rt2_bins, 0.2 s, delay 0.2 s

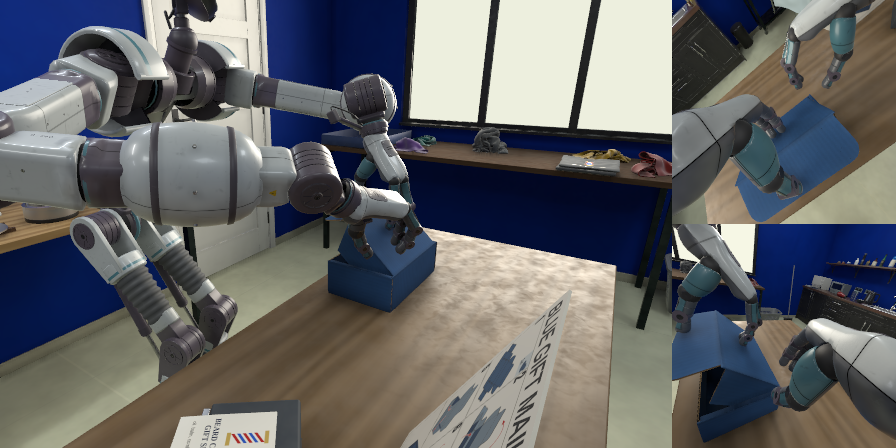R 719 -261 150, -1 43 -90, 83 51 24, 41, tips 22 27 153, 30 89 155, 6 89 154. L 666 -104 171, -26 11 -96, -88 38 28, 90, tips 22 -3 153, 30 -113 155, 6 -113 154. Base. Camera 853 -1024 461, -27 90 -33, 96 29 1

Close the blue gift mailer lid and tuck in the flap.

0 149 147 109 111 134 168 167 128 128 128 128 128 128 128 128 128 128 128 128 128 128 128 63 128 128 128 128 128 128 128 128 128 128 128 128
